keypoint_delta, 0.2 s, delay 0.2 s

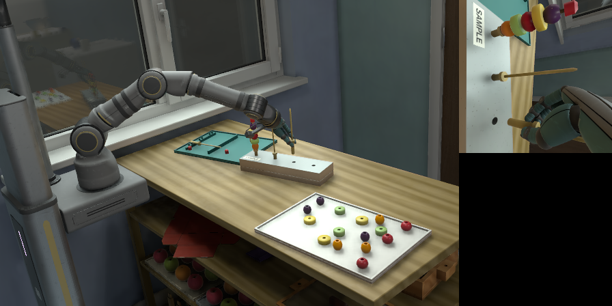R 129 629 1613, 52 85 -9, 19 -2 98, 6, tips 14 29 104, 20 48 105, 6 47 105. Base. Camera 746, -5 37 93, 99 12 0

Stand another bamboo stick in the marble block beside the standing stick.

R498516500506496505503497494t500505499i500498499m500496498 B500500500
